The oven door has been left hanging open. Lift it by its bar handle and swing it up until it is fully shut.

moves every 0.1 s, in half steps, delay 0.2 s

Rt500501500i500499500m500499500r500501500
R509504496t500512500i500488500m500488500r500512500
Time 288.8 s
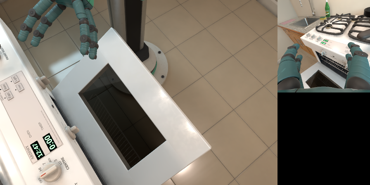C567 R458590316476536410406515530126t518426647i518574647m482574647r482426647e495504408

R523512489500500502500
R543522481501498504500t500510499i500490499m500490499r500510499
R559532475502498509500t500506499i500490499m500490499r500510499
R575544470504498511500t500506500i500489500m500489500r500511500
R588560467507498514500t500506500i500488500m500488500r500512500
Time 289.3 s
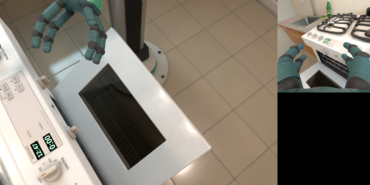C567 R464593314476536410405513530105t518439647i518560647m482560647r482440647e496505405

R595570472512498519500t500506500i500488500m500488500r500512500
R597576479515496522500t500507500i500488500m500488500r500512500
R596578485517496524500t500508500i500488500m500488500r500512500
R590582492519496527500t500509500i500488500m500488500r500512500
R588584500518496531500t500509500i500495500m500495500r500505500
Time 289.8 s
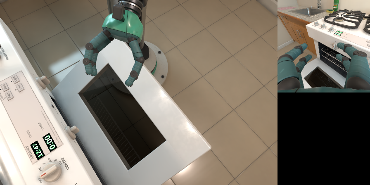C567 R487609307472540413404495528077t518449646i518542647m482542647r482458647e505511388

R587588505519496533500t500509500i500495500m500495500r500505500
R585590513520494537500t500512500i500496500m500496500r500504500
R582592519520494539500t500503500i500493499m500493499r500507499
R578592526519494541500t500514497i500477494m500477494r500523494
R575594531519496541500t500505499i500493499m500493499r500507499
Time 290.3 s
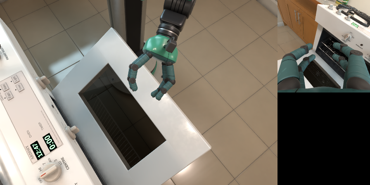C567 R508631308463545418409464521052t518465647i518532647m482532647r482468647e526526369

R571596541518496545500t500517496i500483495m500483495r500517495
R567596546518494547500t500497502i500512503m500512503r500488503
R562596551516494549500
R555596556513496550500
R549600563511498550500
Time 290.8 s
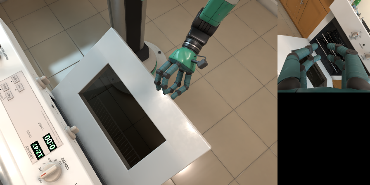C567 R526655318450540423430429509030t518475645i518521645m482521645r482479645e557551362

R544600567509500549500
R536598574505502548500
R528594576504504546500
R521594579502508544500
R513594579499512539500
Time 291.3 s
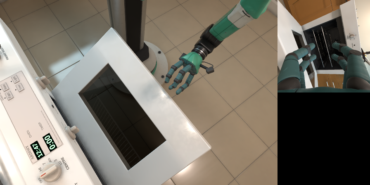C567 R537679335437521426466406502045t518469647i518530647m482530647r482470647e585587371

R504594583498516534500
R495592583499522531500
R489582575499526522500
R485570564501526515500
R485552548500524508500
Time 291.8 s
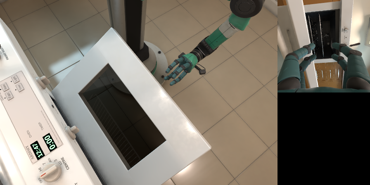C567 R538702355424499435498400504045t518469647i518531647m482531647r482470647e594624390

R488536534501520506500
R491522521501514504500
hold
hold
hold
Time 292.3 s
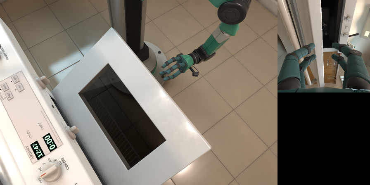C567 R535712366414493449506400504045t518469647i518531647m482531647r482470647e590641397

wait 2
R500506500
R500518500e500516500
R500532500e502532500
R500546500e500546500
R500556500e495554503
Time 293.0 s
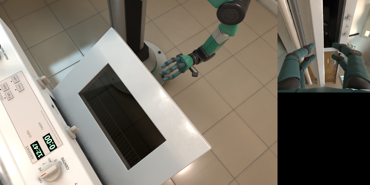C567 R535714366414493449506400504045t518469647i518531647m482531647r482470647e590642397

R500554500e495554503
R500546500e500544500
R500544500e502544500
R500548500e500546500
R500546500e500544500
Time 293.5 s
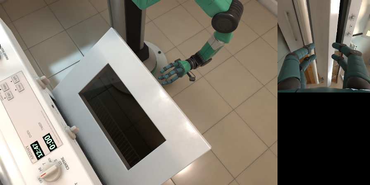C567 R535726366414493449506400504045t518469647i518531647m482531647r482470647e589655397

R500540500e502538498
R500530500e507528497
R500516500
hold
hold
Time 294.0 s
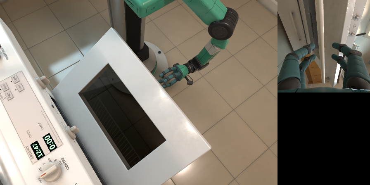C567 R535737366414493449506400504045t518469647i518531647m482531647r482470647e590665397

hold
hold
R480502487
R463502475
R450500468
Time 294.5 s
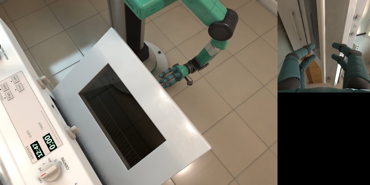C567 R535737365414493449506400504045t518469647i518531647m482531647r482470647e590666397

R452498468
R459500474
R470500481
R482500490
hold
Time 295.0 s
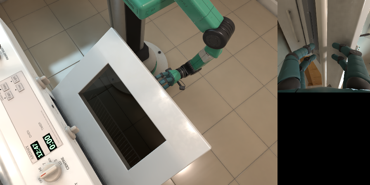C567 R524737358414493449506400504045t518469647i518531647m482531647r482470647e584666387

hold
hold
Rt500512500i500488500m500488500r500512500
hold
Rt500513500i500488500m500488500r500512500
Rt500503500i500495500m500495500r500505500
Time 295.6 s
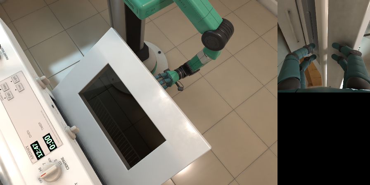C567 R522737357414493449506400504041t518472647i518529647m482529647r482471647e582666385

Rt500510497i500487496m500487496r500513496
Rt500521490i500472486m500472486r500529486
Rt500530483i500461475m500460475r500541474
Rt500530483i500461475m500460474r500541473
R502492500500500498500
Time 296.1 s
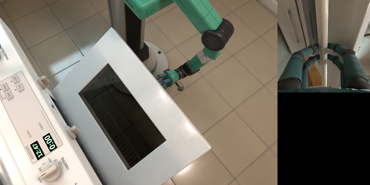C567 R522737357414493449506400504014t518485646i518515645m482515646r482484646e582666385

R498480498501500496500t500528484i500463476
R491460494503500495500m500462476
R484438488506500491500i500464477
R475420482509500486500
R465404474512500484500
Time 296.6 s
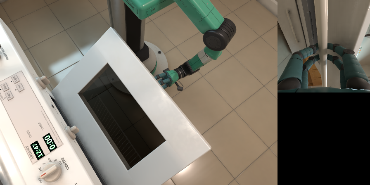C567 R521734356414496449503400502011t518486646i518512644m482514645r482484645e583662382

R458396468512500482500
R451392464513500480500
R447392461513500480500
R444394458513500480500
R440400458512500482500
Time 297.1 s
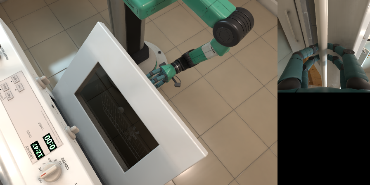C567 R511713350415515450488401491010t518486645i518512645m482514645r482484645e580631366

R436404455512500482500
R433408452512500482500
R429412451512500482500
R428418449512500482500
R426420448512500482500
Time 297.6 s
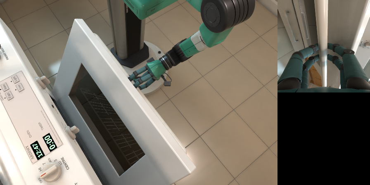C567 R495691338419536453471407479011t518486645i518513645m482514645r482484645e554595352

R422424445512500482500t500528483i500463475m500462474
R419428442512500482500
R417434442510500482500
R415438442510500482500
R418444444510500484500
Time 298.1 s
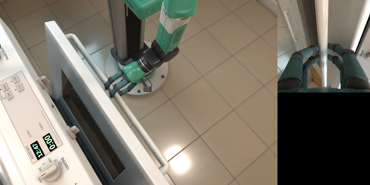C567 R476676324427555459455417468011t519486645i518513645m482514645r482484645e521565356

R429452451509500486500
R443462460507500489500
R457468472504500491500
R468472478502500492500
R477474484501500496500
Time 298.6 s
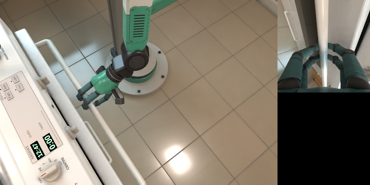C567 R457667311436569466443428459011t519486645i518513645m482514645r482485645e501555365

R484476490500500498500
R489478493
R493478496498500500500
R493480496498500500500
R494480499498500500500
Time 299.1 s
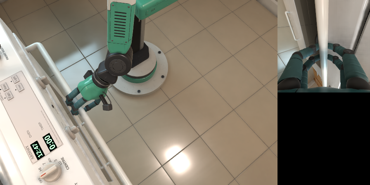C567 R451665306440574469439433457011t519486645i518513645m482514645r482485645e497555366

R494480499498500500500
R496480499
R496480499498500502500
hold
hold
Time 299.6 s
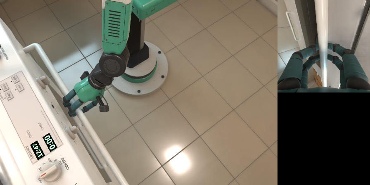C567 R449665305442576470438435456010t519486645i518513645m482514645r482485645e495555366

R498482500t500522489i500471483m500469483r500532484
R503476503t500508497i500489496m500489496r500512496
R516464510t500499500i500501500m500501500r500499500
R529450517t500498500i500503500m500503500r500498500
R547440527t500498498i500504499m500505499r500498498
R553446530t500485499i500518500m500518500r500485500
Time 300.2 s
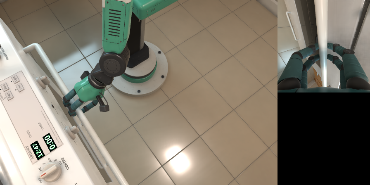C567 R450664306442576470438435456016t519482647i518514646m482515646r482481647e496554367

R560454534t500483501i500520501m500518501r500483501
R565454539t500487501m500515501
R562462541t500494501r500493501
R557470538
R546478531
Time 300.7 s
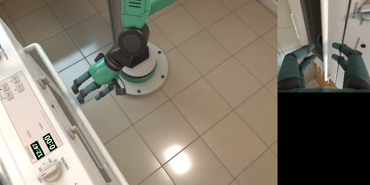C567 R463650314441575468439434457050t519467646i518533646m482533646r482467646e505542378

R536484523i500501500
R520492513
hold
hold
hold
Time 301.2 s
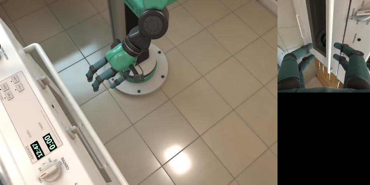C567 R474645321441575468439434457055t519464647i518535646m482536647r482465647e511537386

hold
hold
hold
hold
hold
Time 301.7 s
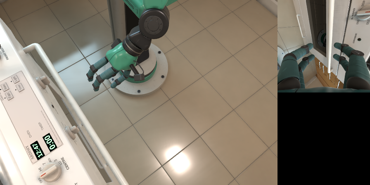C567 R474645321441575469439434457055t519464647i518536646m482536647r482465647e511537386

hold
hold
hold
hold
hold
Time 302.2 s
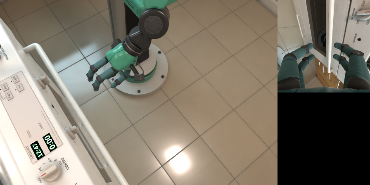C567 R474645321441575469439434457055t519464647i518536646m482536647r482465647e511537386

done
